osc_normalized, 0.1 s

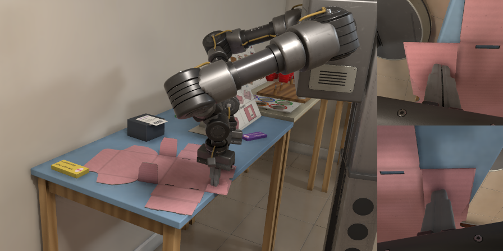R 342 -31 25, 1 19 -98, -98 -18 -4, 0. L 347 131 24, 0 -19 -98, 97 -23 4, 0. Base. Camera 203 1336 629, 18 -93 -33, -98 -21 5

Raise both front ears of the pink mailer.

[0.001, -0.086, 0.091, -0.062, 0.001, 0.000, 0.99, 0.003, 0.089, 0.087, 0.061, -0.001, 0.000, 0.91, 0.000, 0.000, 0.000]
